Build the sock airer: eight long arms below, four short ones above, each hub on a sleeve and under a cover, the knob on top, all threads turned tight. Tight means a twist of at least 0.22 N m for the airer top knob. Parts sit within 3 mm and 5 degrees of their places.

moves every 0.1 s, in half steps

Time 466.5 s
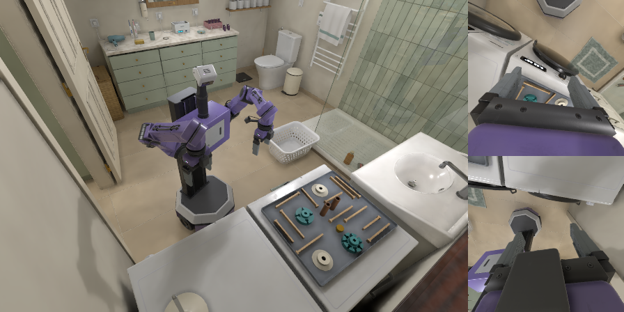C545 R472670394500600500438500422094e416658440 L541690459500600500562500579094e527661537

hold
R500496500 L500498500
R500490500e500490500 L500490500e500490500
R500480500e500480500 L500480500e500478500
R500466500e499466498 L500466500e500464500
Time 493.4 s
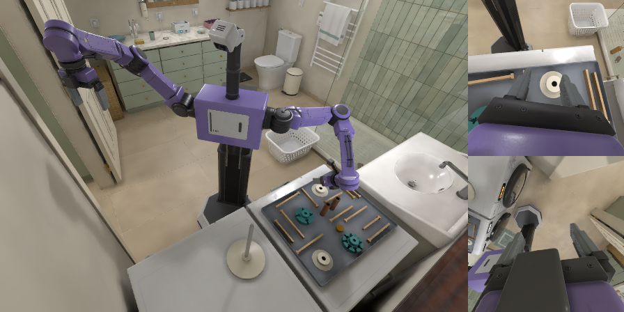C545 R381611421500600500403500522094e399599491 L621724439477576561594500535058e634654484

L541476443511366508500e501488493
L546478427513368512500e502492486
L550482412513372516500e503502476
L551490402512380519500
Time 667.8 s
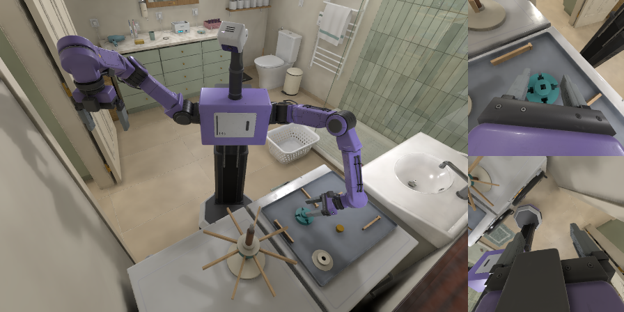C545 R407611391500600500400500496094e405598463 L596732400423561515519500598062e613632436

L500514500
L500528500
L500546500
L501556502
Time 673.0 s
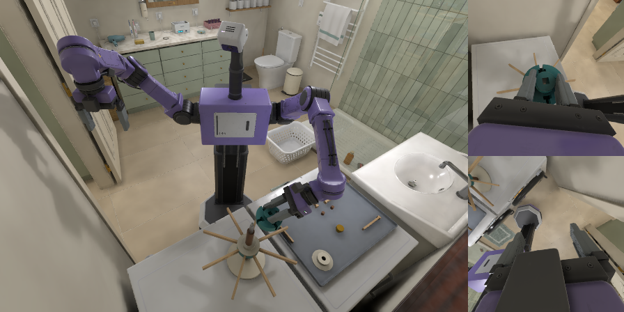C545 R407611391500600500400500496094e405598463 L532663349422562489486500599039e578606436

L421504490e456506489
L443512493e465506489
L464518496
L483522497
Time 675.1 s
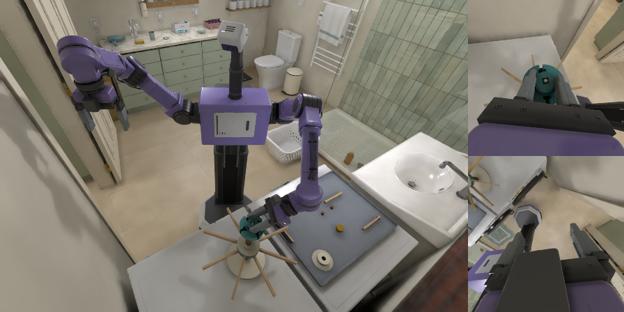C545 R407611391500600500400500496094e405598463 L521677347422562489486500599039e572611430

L501524502
L501520502
hold
hold
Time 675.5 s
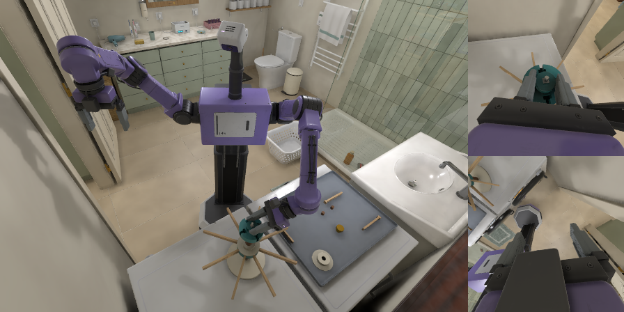C545 R407611391500600500400500496094e405598463 L521681347422562489486500599039e572612430

hold
L500502500500500500523
hold
L500502500
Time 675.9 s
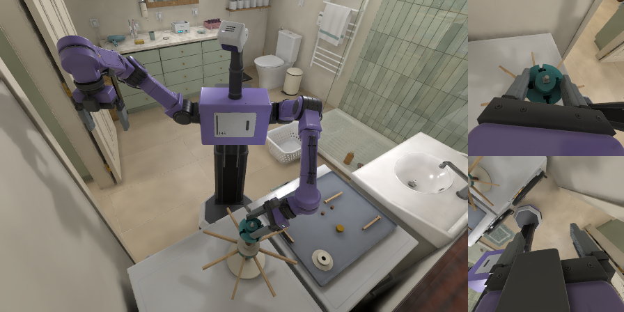C545 R407611391500600500400500496094e405598463 L521681347422562489486500599062e572613429

hold
L503500501
L510494502
L522486504
L538474505
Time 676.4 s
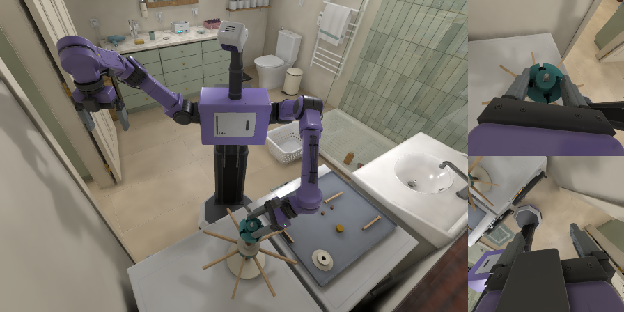C545 R407611391500600500400500496094e405598463 L522680348422562489486500599062e573612430

L554468509500500500460e520484517
L564470515
L573480524501500497500
L592498536500500496500
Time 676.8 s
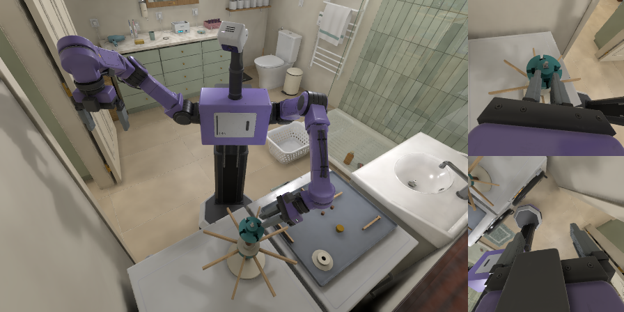C545 R407611391500600500400500496094e405598463 L532676350422562489486500599022e576609433

L614516552501500493500
L632532566502498490500
L639544575503496487500e548472543
L642552581504494485500e541474542
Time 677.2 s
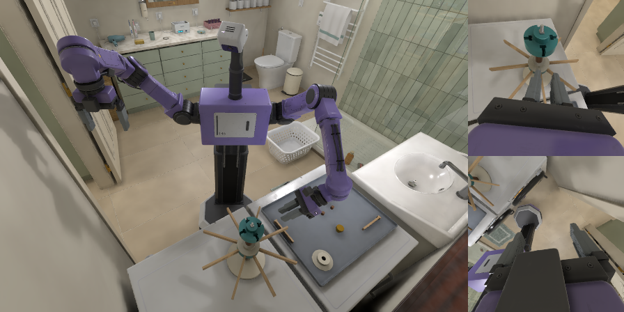C545 R407611391500600500400500496094e405598463 L552681359426566488484501599022e585605439

L639558584504494485500e538478539
L638564587504492482500e537482537
L636568588504492482500e532486533
L635570591505490479500
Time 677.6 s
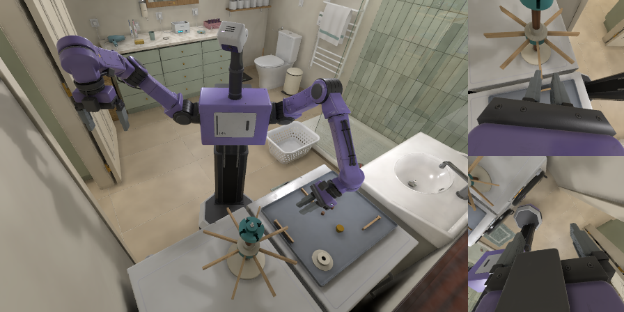C545 R407611391500600500400500496094e405598463 L574690372432572486480501598022e591602445

L634572592505490479500
L631576595507488479500
L629578596507488479500
L627580597508486476500
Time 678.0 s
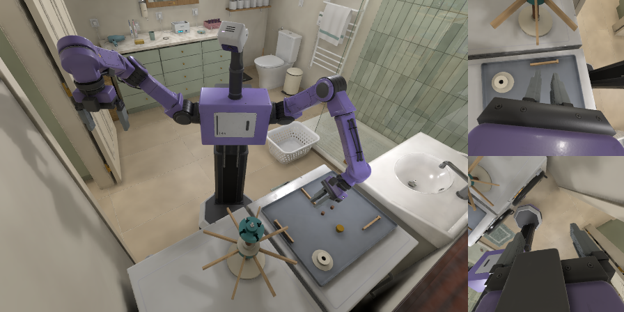C545 R407611391500600500400500496094e405598463 L594702387442579484474500596022e596601449

L626580598508486476500e520508503
L625582601509484473500
L623584601509484473500
L621588602511482472500
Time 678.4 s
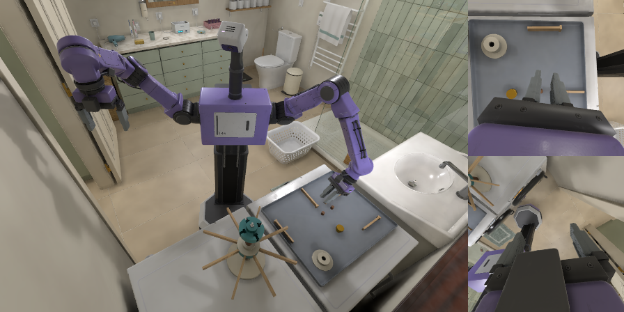C545 R407611391500600500400500496094e405598463 L613715402454587482465501594022e600603450

L619590603513482473500
L617594602513482473500
L611596601513482473500
L598594592513482473500
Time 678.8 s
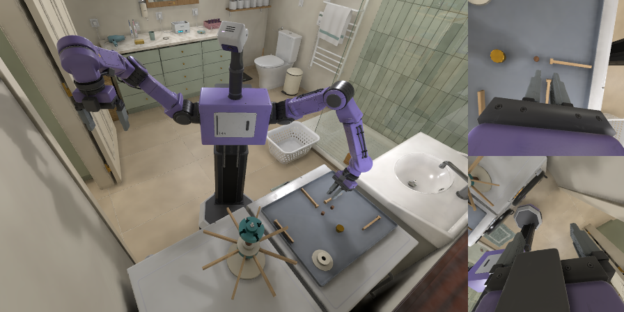C545 R407611391500600500400500496094e405598463 L631729417467593484457500590022e606608449

L583586579511484477500
L558570558509488482500
L538554539
hold
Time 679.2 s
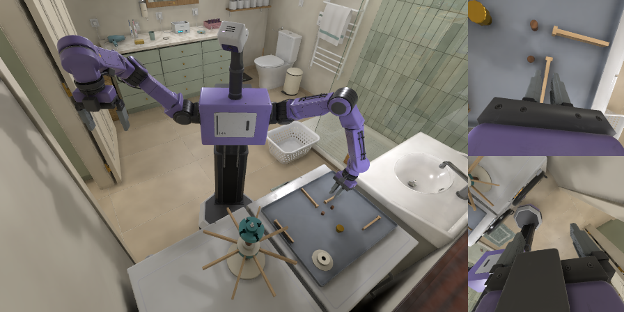C545 R407611391500600500400500496094e405598463 L640740426476596487451500587022e612614448

L509516509502498495500
L504506503
hold
hold
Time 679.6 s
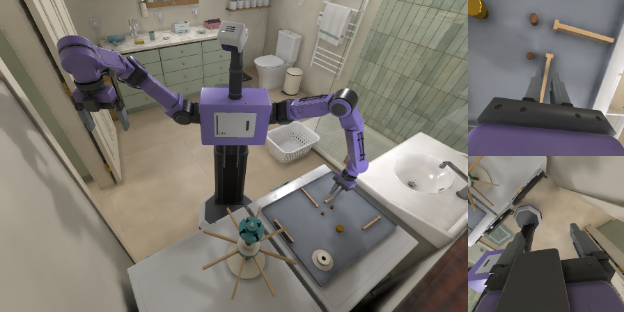C545 R407611391500600500400500496094e405598463 L640741426478597487450500587022e613616447

hold
L500510500
L499522503501500502500
L499538503
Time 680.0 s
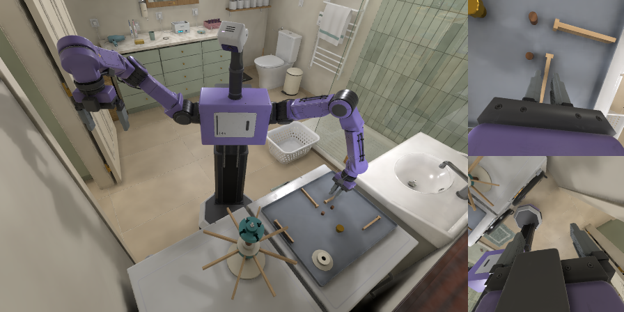C545 R407611391500600500400500496094e405598463 L640743427477597487450500587022e613616447

L499546503e519536488
L500544500
L500536500
L500524500
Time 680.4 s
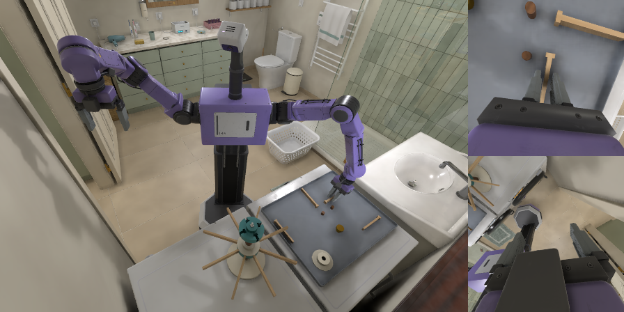C545 R407611391500600500400500496094e405598463 L640750427477596487450499587022e616622445

hold
hold
L500500500500500500478
hold
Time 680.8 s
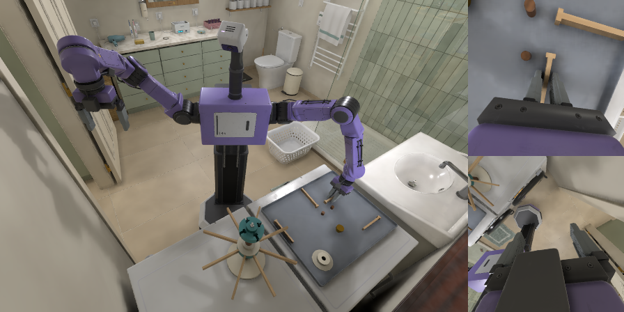C545 R407611391500600500400500496094e405598463 L640751427477597487450500587007e617623445

hold
hold
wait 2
L500488500
L500474500
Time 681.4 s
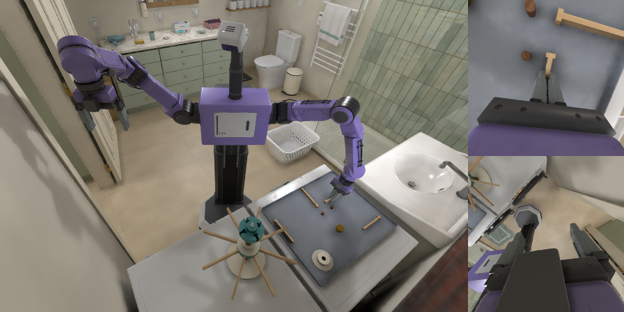C545 R407611391500600500400500496094e405598463 L640750427477597487450499587007e617623445

L500452500
L499436498
L495428491501502497500
L486424478503502496500
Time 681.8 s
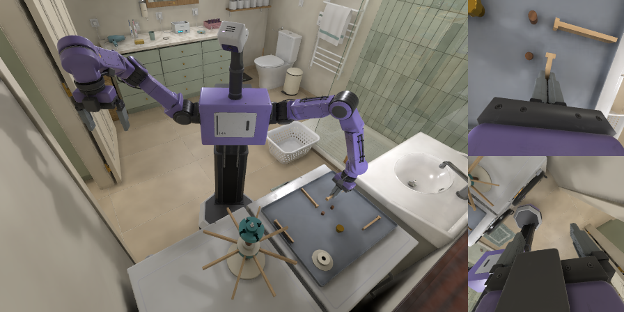C545 R407611391500600500400500496094e405598463 L640742426477597487451500587007e613616446

L474414457504502494500
L460402435506504490500
L445390418506504490500
L433386408507504487500
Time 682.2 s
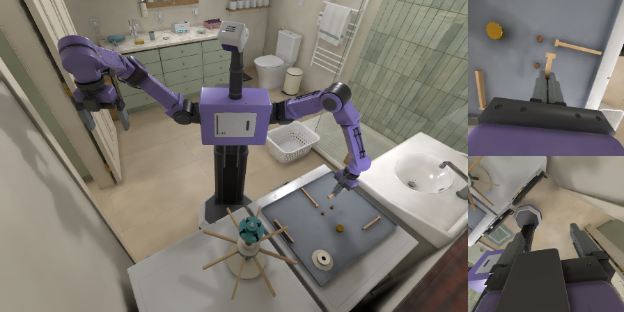C545 R408611391500600500400500496094e405598463 L635728418482598490452500588007e599607444

L424386404506504490500
L418390405506504490500
L413396403504506491500e377474497
L407400404505504493500
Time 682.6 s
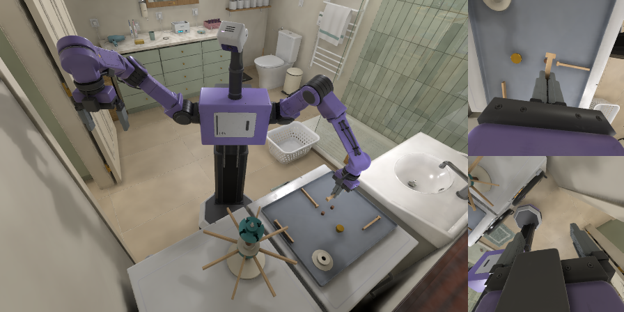C545 R407611391500600500400500496094e405598463 L623710403488599493454500589007e579600443

L401404402504504494500
L395406403503504496500
L388410407503504496500
L382414409
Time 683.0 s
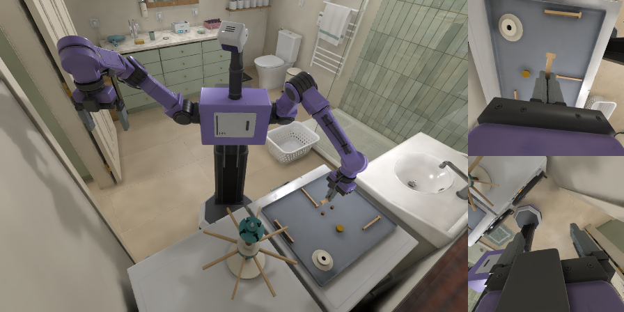C545 R407611391500600500400500496094e405598463 L607695388491599496456500590007e563598444

L377422412500502500500e454496515
L372428415499502503500e476492514
L365432416498502505500e488492513
L361438420496502506500e496496506
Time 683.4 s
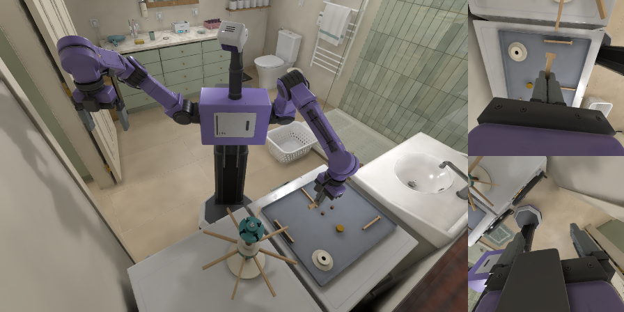C545 R407611391500600500400500496094e405598463 L588684374491600496457500590007e557598446

L354446424496502509500e496500500
L349454428494500510500e498504496
L343464434494500514500e497508490
L341476439492498515500e504510487
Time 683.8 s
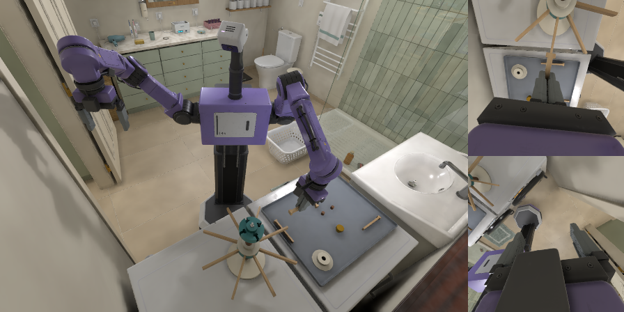C545 R407611391500600500400500496094e405598463 L564676363487599494457500590007e556598445

L352492451491498518500e499512485
L372508464491498518500e493514486
L407518475e494512488
L441524485494500510500e499508489
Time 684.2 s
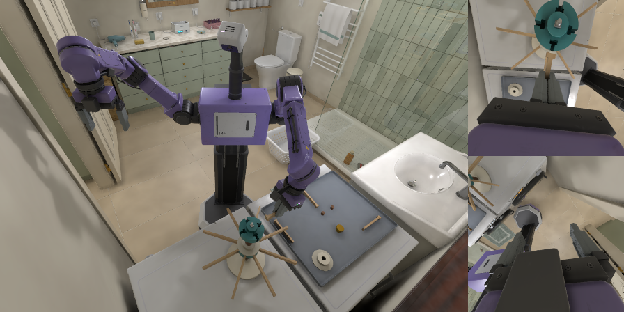C545 R407611391500600500400500496094e405598463 L543676357479597490456500590007e555600443

L470520493
hold
hold
hold
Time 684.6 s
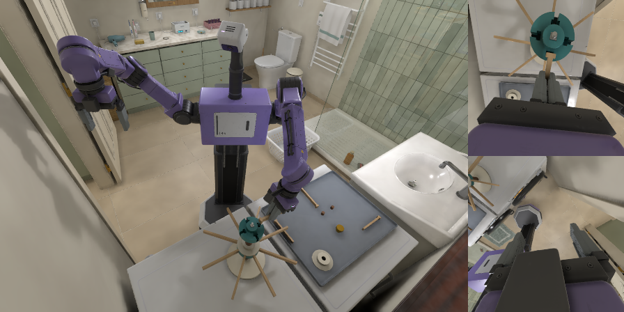C545 R407611391500600500400500496094e405598463 L540678356477597489456500590007e555601442

hold
L496506497502500499500
L494514496
L492520497
L495524498
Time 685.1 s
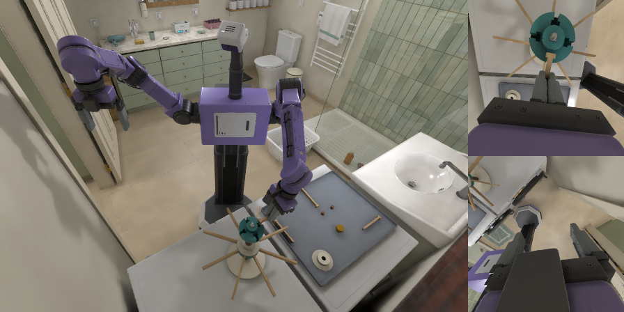C545 R407611391500600500400500496094e405598463 L539680355477597489456500590007e555602441

L497522499
L500518500e510504493
L500514500e515502495
L500510500e518502495
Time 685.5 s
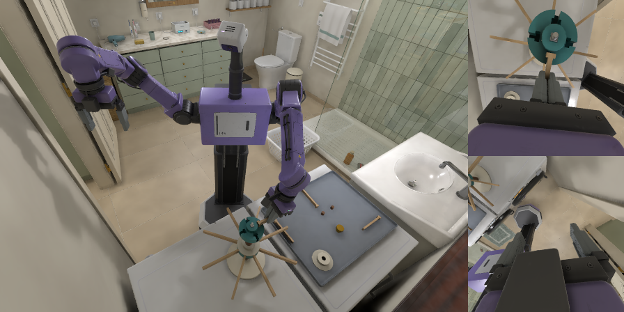C545 R407611391500600500400500496094e405598463 L538683355477597489457500590007e555602440

hold
L500504500
hold
hold
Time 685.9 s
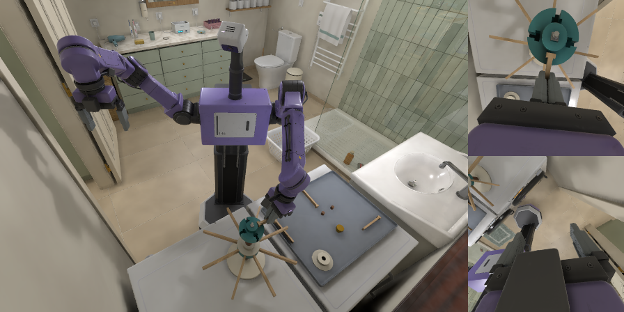C545 R407611391500600500400500496094e405598463 L538684355477597489456500590007e557603440

hold
L501504502
L500508500
L500512500500498500500
L500516500
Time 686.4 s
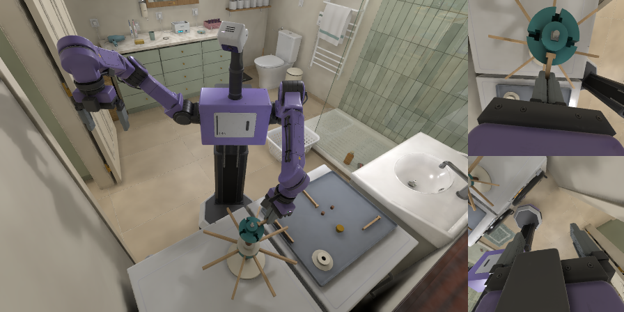C545 R407611391500600500400500496094e405598463 L538685355477597489456500590007e557603440

L500516500
L501514502
hold
hold
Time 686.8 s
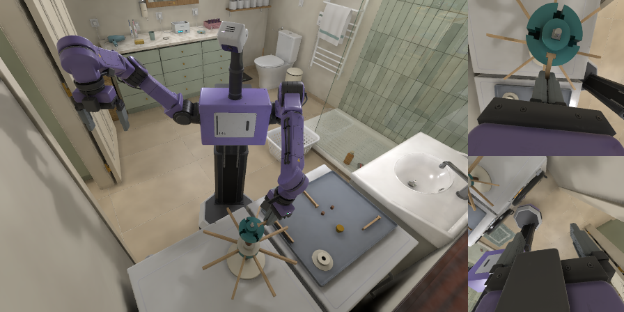C545 R407611391500600500400500496094e405598463 L538687355477597489456500590007e557603439

L500502500
hold
hold
L500500500500500500515
hold
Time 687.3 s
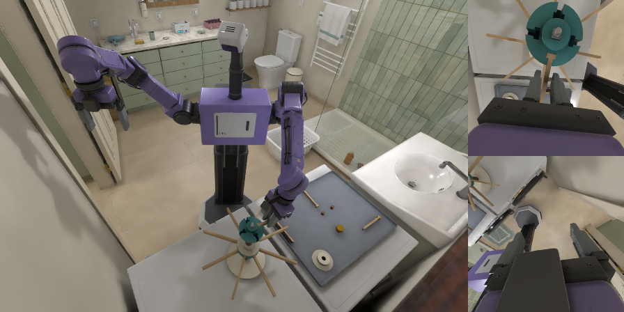C545 R407611391500600500400500496094e405598463 L538687355477597489456500590022e557603439

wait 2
L500498500
L500488500
L500474500
L503460501
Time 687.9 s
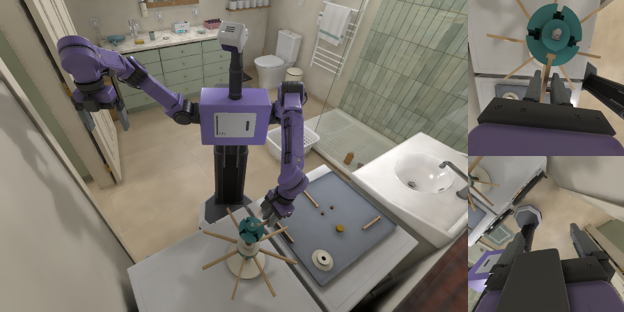C545 R407611391500600500400500496094e405598463 L538686355477597489456500590022e557603440

L507452501502504499500
L523454502501514497500
L544462503502526495500
L579474505503546492500
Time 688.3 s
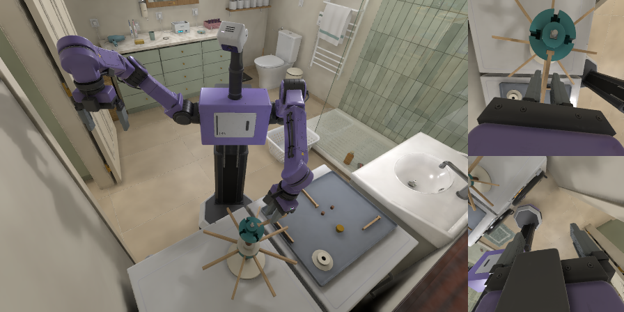C545 R407611391500600500400500496094e405598463 L541679355478597491461500592022e559602441

L610484509504564489500
L641498514504582487500
L660510520502596486500
L671522523499602485500
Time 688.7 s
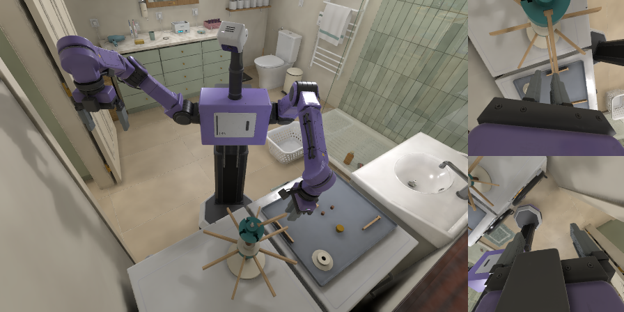C545 R407611391500600500400500496094e405598463 L560678357482598500499500600022e570603438

L675530526497606486500
L672538530496604488500
L671544532496604488500
L670552535495602491500
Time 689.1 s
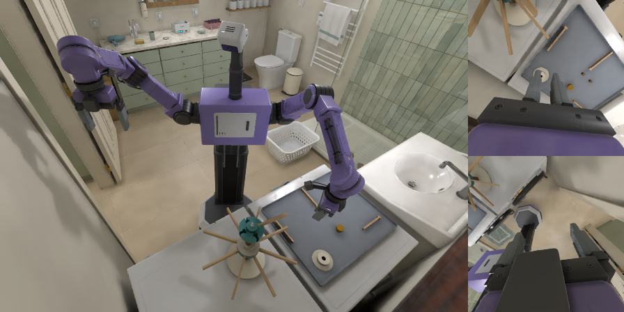C545 R407611391500600500400500496094e405598463 L587683361490599505553500585022e584605438

L667558537496602493500
L663562539496602496500
L660566542496600497500
L657572544496598497500
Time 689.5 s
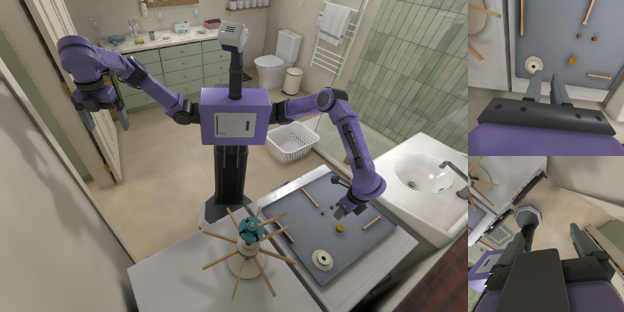C545 R407611391500600500400500496094e405598463 L613692366496600506589500545022e599610441

L655576545499596498500e595554528
L651580547499594498500e593562529
L649584550499594498500
L647588551502592499500
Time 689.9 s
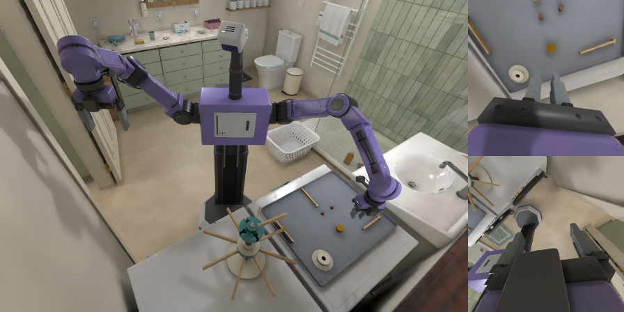C545 R407611391500600500400500496094e405598463 L636704373500600507600500495022e614619445

L643592553502590499500
L640594555503588496500
L636598557503584496500
L632602557504582494500
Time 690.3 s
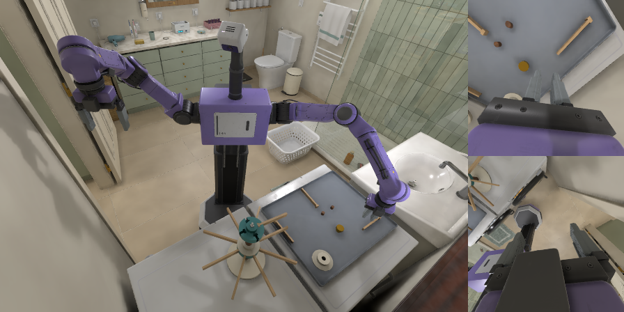C545 R407611391500600500400500496094e405598463 L658718382504600508586501449022e624631448

L625606558505578493500
L609602552505568493500
L590594544504556494500
L563574531502538495500
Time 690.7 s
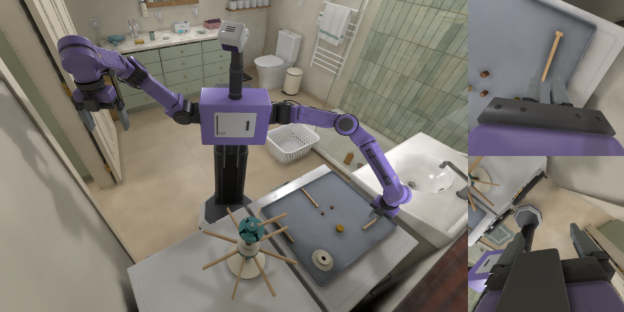C545 R407611391500600500400500496094e405598463 L676734390509599508561501421022e628644449

L539556519500524496500
L520534508
hold
hold
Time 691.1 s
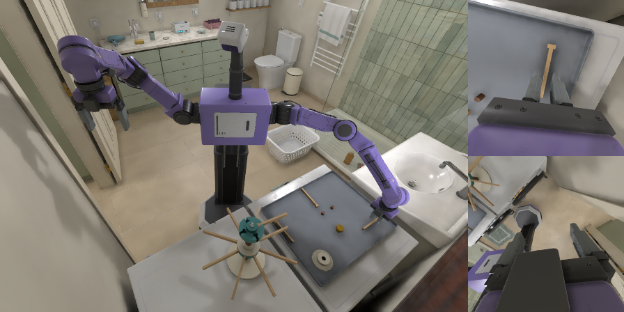C545 R407611391500600500400500496094e405598463 L681741393511599508552501415022e629650448

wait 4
L499498498
hold
hold
L499510498
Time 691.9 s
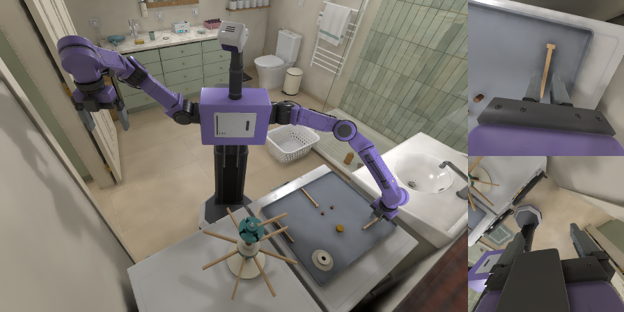C545 R407611391500600500400500496094e405598463 L681741392512599507552500415022e629650448

L499522498500502500500
L499538498
L500546500
L500546500
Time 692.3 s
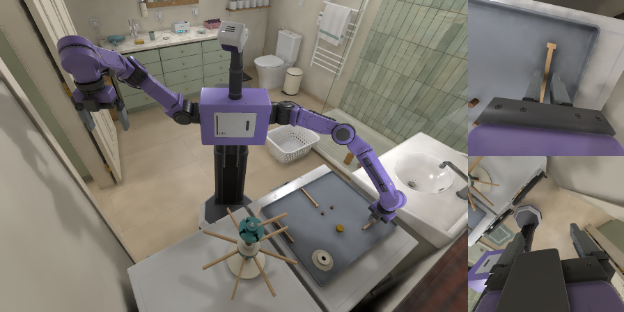C545 R407611391500600500400500496094e405598463 L681747392512599507551500414022e628653446

L500538500
L500524500
hold
hold
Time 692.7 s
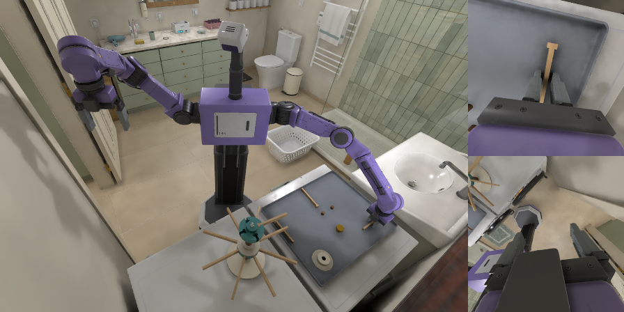C545 R407611391500600500400500496094e405598463 L681751392512599507551500414022e627657445

L500502500500500500478
hold
hold
hold
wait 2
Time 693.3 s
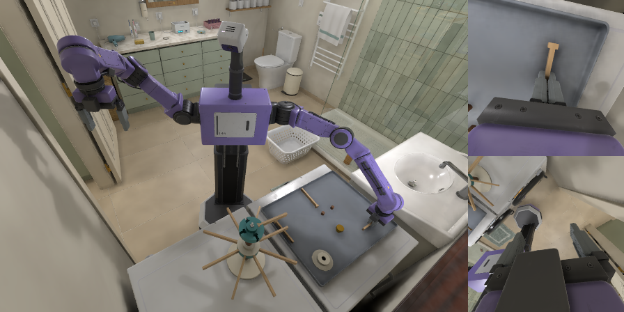C545 R407611391500600500400500496094e405598463 L681751392512599507551500414007e627657445

L500486500
L500472500
L500452500
L498438501
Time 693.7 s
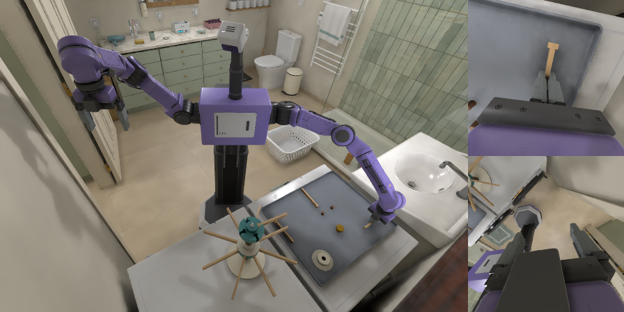C545 R407611391500600500400500496094e405598463 L681747392512599507551500414007e628655446

L488430499498502501500
L472428494499506503500e514442531
L446422487498512505500e514434540
L419412478497520508500
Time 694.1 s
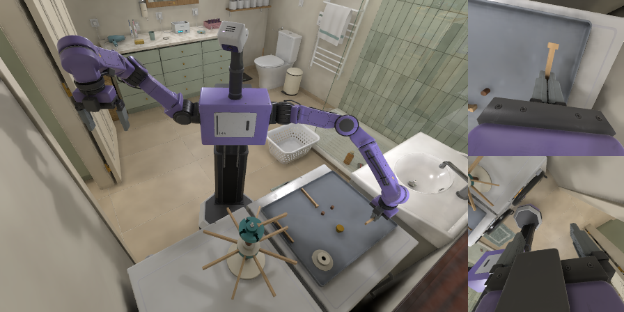C545 R407611391500600500400500496094e405598463 L676735391511599506548500412007e630645450

L394404473497526508500
L376398471497532508500
L364398470497534508500
L359402470498536510500
